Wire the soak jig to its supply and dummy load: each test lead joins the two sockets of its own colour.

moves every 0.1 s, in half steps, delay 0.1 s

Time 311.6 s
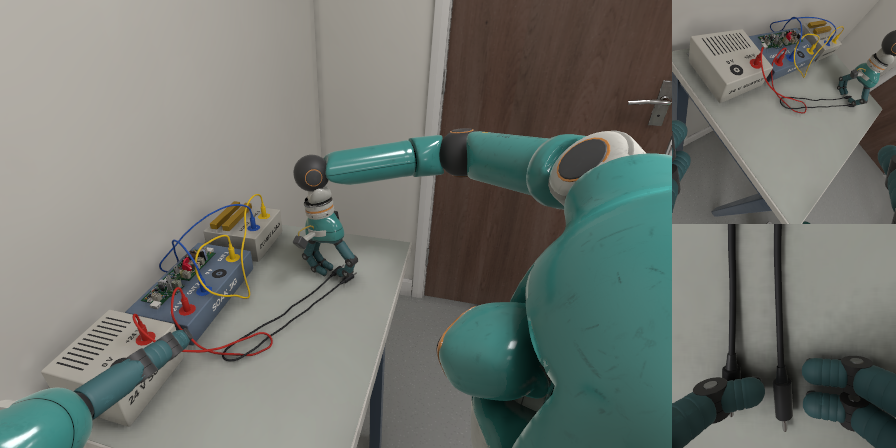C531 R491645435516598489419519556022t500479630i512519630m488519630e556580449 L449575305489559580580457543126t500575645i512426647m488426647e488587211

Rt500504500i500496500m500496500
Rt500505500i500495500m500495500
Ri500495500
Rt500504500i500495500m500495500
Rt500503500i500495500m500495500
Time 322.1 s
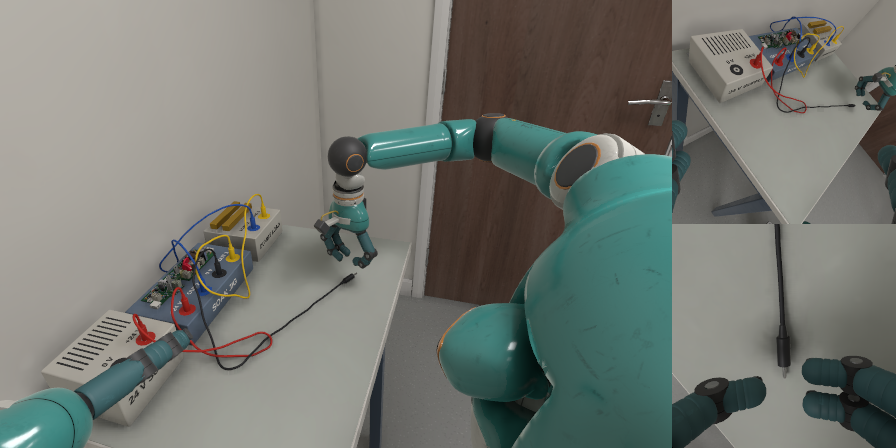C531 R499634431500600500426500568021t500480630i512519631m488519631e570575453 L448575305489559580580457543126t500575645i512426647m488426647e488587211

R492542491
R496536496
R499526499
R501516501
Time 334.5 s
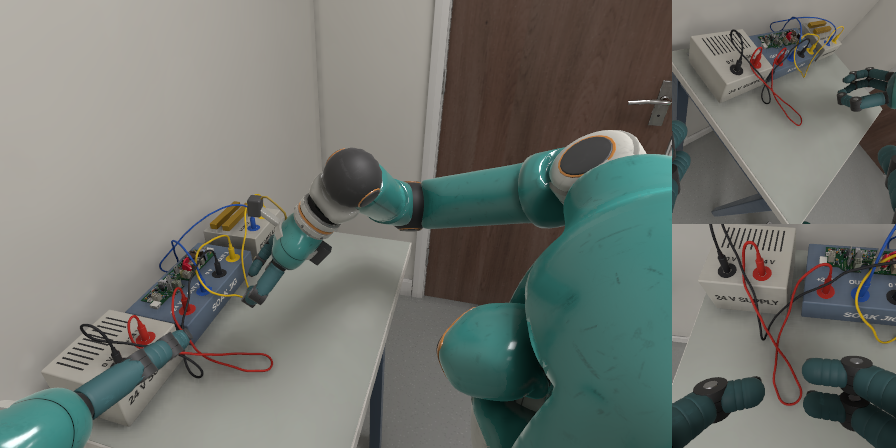C531 R464601372436577507510500599022t500480630i512519631m488519631e528596425 L449575305489559580580457543126t500575645i512426647m488426647e488587211

hold
hold
hold
hold
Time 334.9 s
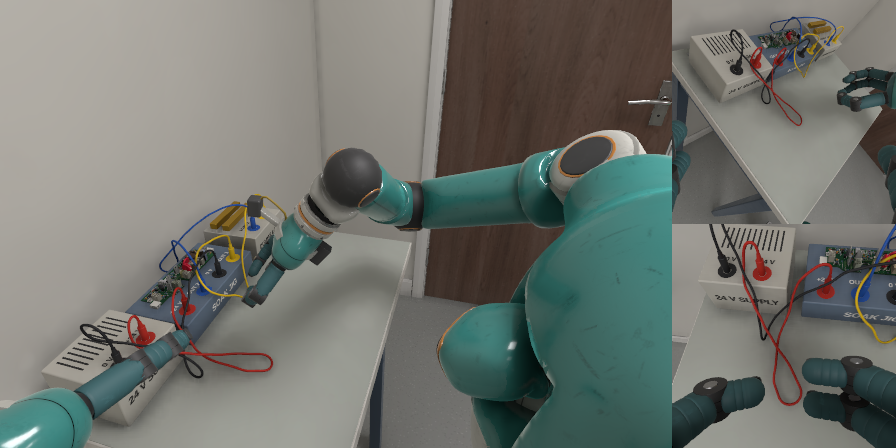C531 R464601372436577507510500599022t500480630i512519631m488519631e528596425 L449575305489559580580457543126t500575645i512426647m488426647e488587211

done
